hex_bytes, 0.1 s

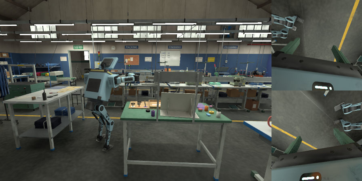R -135 447 2377, 0 100 1, -68 0 -74, 110. L -555 449 2594, 1 100 0, 23 0 97, 110. Base. Camera 627, 0 21 98, 100 -1 0

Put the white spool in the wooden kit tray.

800800800800800800000800800800800800800000973877750
